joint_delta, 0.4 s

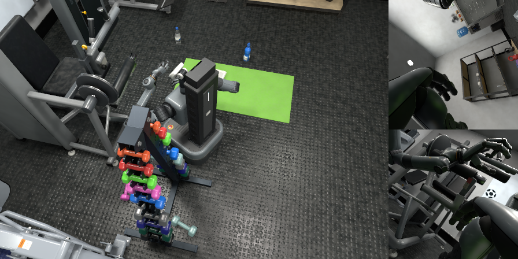R joints -47 46 -5 127 -33 36 59, 350 -185 357, 52 58 -63, 41 47 78, 52, tips 17 12 123, 27 81 125, 6 81 124, -22 144 97. L joints 42 43 -54 126 -19 9 15, 412 -145 631, 59 -80 -2, 72 54 -44, 51, tips 17 -13 123, 27 -81 125, 6 -81 124, -13 -40 66. Torso joints 80. Base. Camera -849 859 2234, 36 -37 -86, -76 -65 -4

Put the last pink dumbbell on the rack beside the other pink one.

Rt500500500i500500500m500499500r500500500 L485561425475461520470501t500500500i500500500m500501500r500500500
